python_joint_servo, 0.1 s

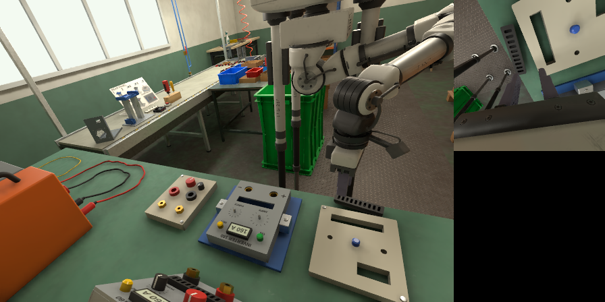R joints -92 109 91 132 76 77 -120, 563 151 83, 0 -1 -100, 99 -13 0, 35. Torso joints 635. Camera 1027 161 468, -70 -51 -50, -49 85 -17
arm.servo_j([-1.603, 1.897, 1.589, 2.296, 1.330, 1.339, -2.101])
arm.gripper.move(0.035)
torso.move(0.635)

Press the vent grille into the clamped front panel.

arm.servo_j([-1.684, 1.876, 1.633, 2.317, 1.378, 1.322, -2.037])
